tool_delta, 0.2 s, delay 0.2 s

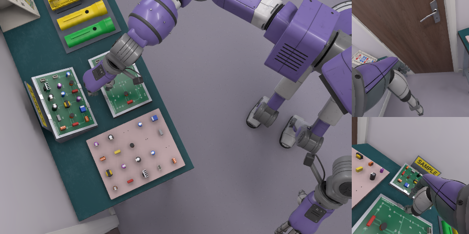R -210 1197 336, -4 100 -2, -91 -4 -41, 13, tips 15 27 125, 15 67 126, 6 43 71, -10 40 66. L 311 1028 -33, 0 100 0, 53 0 85, 96, tips 15 12 123, 21 -106 124, 4 -106 125, -13 -107 122. Base. Camera 2048, 2 98 21, 100 -2 0

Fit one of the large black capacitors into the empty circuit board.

R616526504500500499501t500500500i500500500m500500503r500500500 L500500500500500500500 B500500500
